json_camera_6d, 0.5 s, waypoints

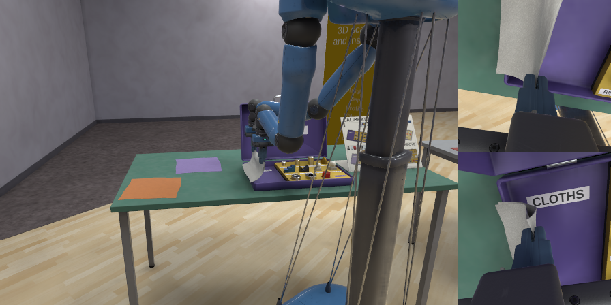R 129 -16 1677, -1 96 28, 99 -3 12, 2. L 153 38 1497, 0 96 28, 99 -3 13, 2. Base. Camera 594, -1 -96 -29
{"right": {"position": [0.129, -0.016, 1.677], "rotation": [-0.128, -0.281, 0.951, 0.992, -0.031, 0.124], "gripper": 0.002}, "left": {"position": [0.153, 0.038, 1.497], "rotation": [-0.135, -0.279, 0.951, 0.991, -0.035, 0.130], "gripper": 0.002}, "base": [0.000, 0.000, 0.000]}

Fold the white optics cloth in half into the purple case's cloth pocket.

{"right": {"position": [0.153, 0.011, 1.689], "rotation": [-0.135, -0.283, 0.950, 0.986, 0.052, 0.156], "gripper": 0.002}, "left": {"position": [0.179, 0.065, 1.507], "rotation": [-0.134, -0.285, 0.949, 0.986, 0.052, 0.155], "gripper": 0.000}, "base": [0.000, 0.000, 0.000]}
